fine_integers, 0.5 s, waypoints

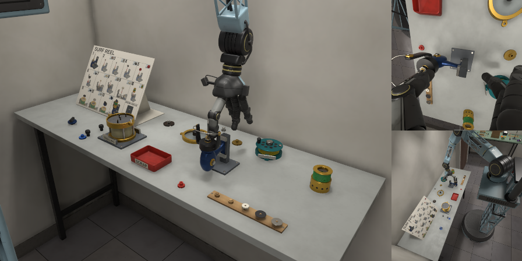R 615 -274 140, -18 -1 -98, 98 5 -18, 112, tips 0 -65 176, 30 123 158, 0 71 178, -30 124 158. Base. Camera -221 -830 619, 70 56 -44, 63 -78 0
61543,-27414,13979,-20712,-21851,1912,11186,0,-6457,17603,3034,12327,15835,0,7059,17838,-3035,12351,15811,0,0,0

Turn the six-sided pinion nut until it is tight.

62698,-27477,14737,-20544,-21978,2011,14937,0,-9955,16638,3034,12493,15676,0,7014,17839,-3034,12567,15587,-18,0,-8
